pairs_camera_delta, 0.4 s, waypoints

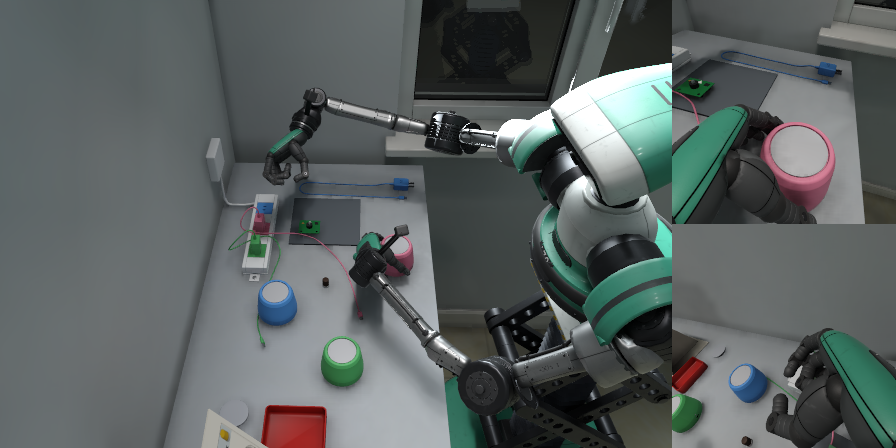R -106 -88 1382, 24 95 -20, -97 22 -11, 10, tips 17 29 107, 18 65 107, 6 43 75, -10 40 66, -22 39 59. L 134 75 1440, 57 30 76, 50 61 -61, 96, tips 15 12 123, 22 -106 124, 4 -106 125, -12 -107 121, -28 -103 103. Base. Camera 1962, -1 -71 -71

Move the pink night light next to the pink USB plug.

R: position x=+0 y=+0 z=+0 rotation rx=+0.1 ry=-0.1 rz=+0.1 thumb thumb_x=+0 thumb_y=+0 thumb_z=+0 index index_x=+0 index_y=+1 index_z=+0 middle middle_x=+0 middle_y=+0 middle_z=+0 ring ring_x=+0 ring_y=+0 ring_z=+0 little little_x=+0 little_y=+0 little_z=+1 | L: position x=+0 y=+0 z=+0 rotation rx=+0.0 ry=-0.1 rz=+0.0 grip=-9 thumb thumb_x=+0 thumb_y=-11 thumb_z=+2 index index_x=-1 index_y=+5 index_z=+1 middle middle_x=+0 middle_y=+5 middle_z=+0 ring ring_x=+0 ring_y=+6 ring_z=+0 little little_x=+0 little_y=+4 little_z=+2 | base forward=+0 left=-1 turn_left=+0.0
